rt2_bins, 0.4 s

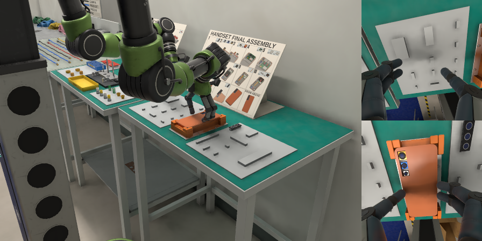R 452 -6 44, 0 1 -100, 0 -100 -1, 59, tips 0 -40 138, 12 36 138, -12 36 138. L 483 212 79, 0 0 -100, -26 -96 1, 78, tips 0 48 145, 12 -47 147, -12 -47 146. Base. Camera -229 -817 527, 54 73 -43, 80 -60 -2

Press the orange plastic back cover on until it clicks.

0 128 144 125 141 128 128 196 128 136 126 128 122 128 128 122 128 128 128 128 128 128 128 99 128 128 128 128 128 128 128 128 128 128 128 128
